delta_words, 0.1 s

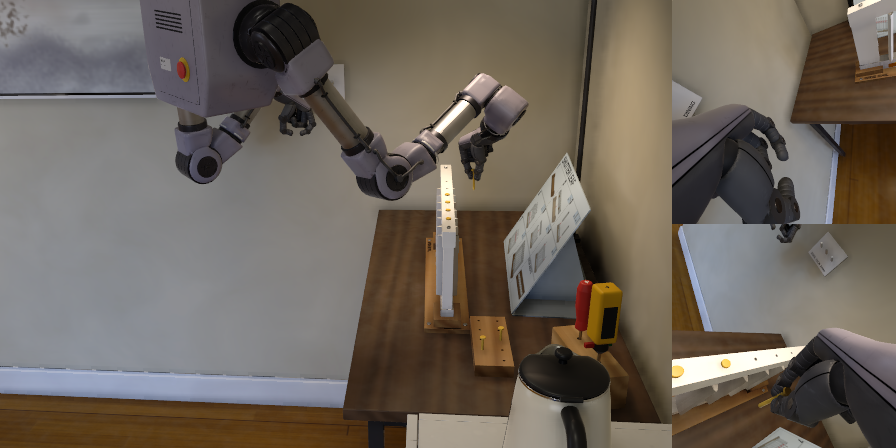R 312 573 1712, 11 98 16, -50 -9 86, 0, tips 15 40 125, 21 53 126, 5 44 65, -12 42 58, -28 40 52. L -130 546 2008, -13 99 -3, -80 -12 -58, 9, tips 15 -29 108, 22 -63 109, 5 -43 74, -11 -40 66, -27 -37 60. Base. Camera 853, -1 37 93, 100 3 0

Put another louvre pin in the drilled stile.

R up 15 away 23 cw 1 tipright 1t502508498i500493497m500500500r500500500l500500500 L right 0 tipaway 0 open 1t500500500i500500500m500500499r500500499l500500499 B500500500
